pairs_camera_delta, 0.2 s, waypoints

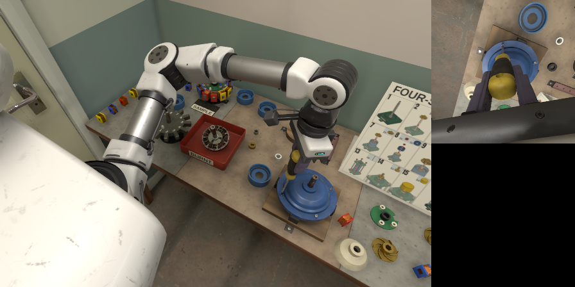R 194 43 577, 0 63 77, -6 -77 63, 30. Base. Camera 1499, -1 -63 -77

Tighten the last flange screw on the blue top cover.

position x=+0 y=+2 z=+2 rotation rx=-0.1 ry=+1.3 rz=+1.6 grip=-10 | base forward=+0 left=+0 turn_left=+0.0
